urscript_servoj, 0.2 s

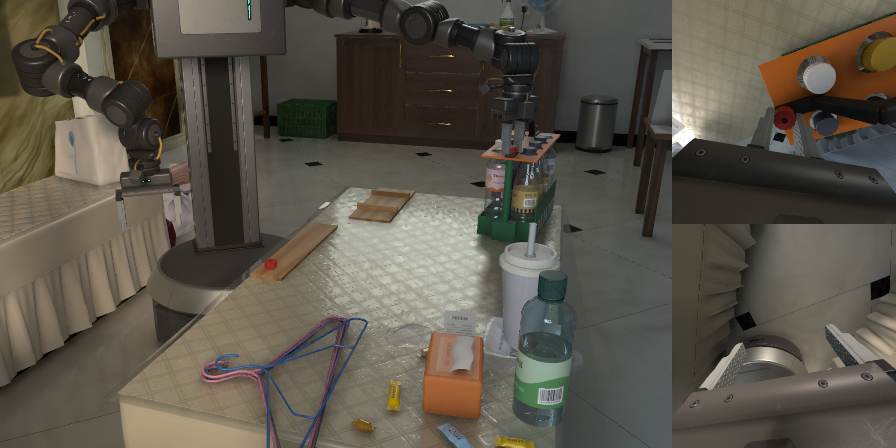R joints 59 31 -88 88 -74 -25 143, 475 -231 100, 0 0 -100, 0 -100 0, 110. L joints 65 38 7 12 -50 -79 -153, 603 622 241, 0 0 -100, -25 97 0, 27. Torso joints 595. Base. Camera 1910 -207 584, -90 27 -34, 29 96 -1
servoj([1.0382, 0.5414, -1.5284, 1.5312, -1.2988, -0.4395, 2.4894]) # right
rq_move(0) # right
servoj([1.1386, 0.6568, 0.1155, 0.2173, -0.8773, -1.3741, -2.6763]) # left
rq_move(193) # left
set_torso([0.595])
set_base([0.000, 0.000, 0.0000])

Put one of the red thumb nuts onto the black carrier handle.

servoj([1.1406, 0.6571, 0.1153, 0.2161, -0.8763, -1.3758, -2.6824]) # left
rq_move(206) # left
set_base([0.000, 0.000, 0.0002])
